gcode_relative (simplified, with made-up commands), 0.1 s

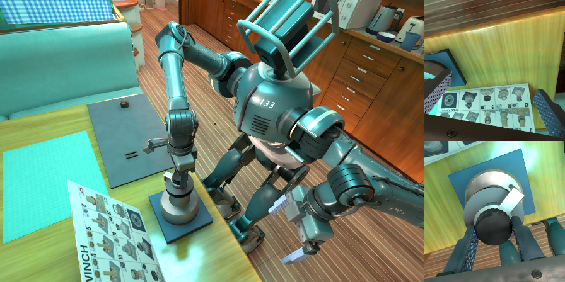R 425 58 206, 0 0 -100, -18 -98 0, 45. L 317 358 254, 29 -18 -94, 50 86 -1, 110. Base. Camera 630 449 772, -45 -57 -68, -83 55 9

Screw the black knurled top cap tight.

T1 G91 G1 X0.1 Y0.3 Z0.0 A0.0 B0.0 C-0.2 S35.0
